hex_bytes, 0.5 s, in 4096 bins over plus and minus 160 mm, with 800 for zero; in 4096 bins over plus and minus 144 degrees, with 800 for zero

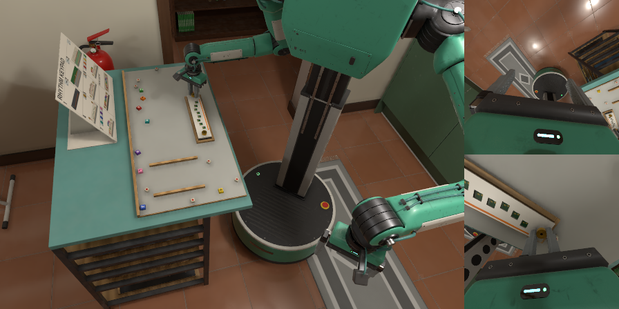R -111 1012 1163, -1 100 0, -84 -1 54, 21. L 312 759 296, 1 100 0, -87 1 48, 110. Base. Camera 1063, 5 78 63, 100 -6 0

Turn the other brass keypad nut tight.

8058128007F97FBA6DE728047FF803800800800000800800800
